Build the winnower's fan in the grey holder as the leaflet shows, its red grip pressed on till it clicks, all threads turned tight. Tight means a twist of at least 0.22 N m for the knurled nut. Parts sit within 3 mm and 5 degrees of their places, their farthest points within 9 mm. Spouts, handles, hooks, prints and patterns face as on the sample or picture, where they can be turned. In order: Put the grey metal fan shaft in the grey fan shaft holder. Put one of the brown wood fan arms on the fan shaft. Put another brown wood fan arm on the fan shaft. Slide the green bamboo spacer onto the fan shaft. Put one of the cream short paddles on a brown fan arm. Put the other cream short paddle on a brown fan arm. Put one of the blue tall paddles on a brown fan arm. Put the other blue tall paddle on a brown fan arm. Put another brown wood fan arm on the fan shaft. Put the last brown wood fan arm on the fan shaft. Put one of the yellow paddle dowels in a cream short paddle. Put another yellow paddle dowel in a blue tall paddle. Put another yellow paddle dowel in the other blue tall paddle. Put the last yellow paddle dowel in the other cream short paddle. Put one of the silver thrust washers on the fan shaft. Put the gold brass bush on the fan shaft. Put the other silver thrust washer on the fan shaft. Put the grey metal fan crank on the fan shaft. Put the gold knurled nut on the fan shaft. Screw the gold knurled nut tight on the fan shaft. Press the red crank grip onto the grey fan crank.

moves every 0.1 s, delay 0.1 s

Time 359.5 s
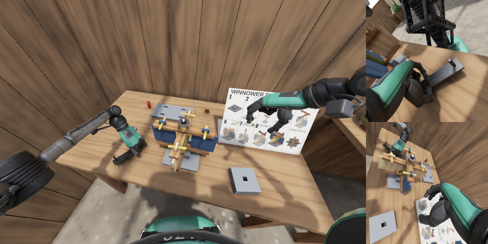C547 R567573319500600500431500573050t515514624i524579625m506579625r490540566l478539559e622564239 L437641331499600501426499567014t517474608i520435609m506455563r490457556l478458551e408570273 E497541

L501487500500498500500
L503478499500494500500
L506471498500490500500
L510465497501485500500
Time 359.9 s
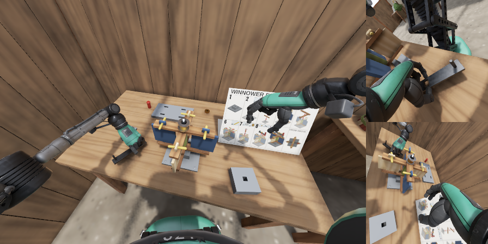C547 R567573319500600500431500573050t515514624i524579625m506579625r490540566l478539559e622564239 L438637331499600501424499565014t517474608i520434609m506455563r490457556l478458551e406570272 E497541

L514462497501482500500
L516462496501480500500t503479488
L516464495501480500500e481491486
L515465494500480500500
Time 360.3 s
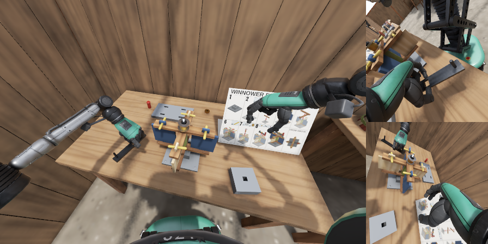C547 R567573319500600500431500573050t515514624i524579625m506579625r490540566l478539559e622564239 L443623330499600502411498545014t517474608i520434609m506455563r490457556l478458551e398568266 E497541

L514466494500480500500
L513467494500480500500
L512468494501481500500
L512468495501481500500
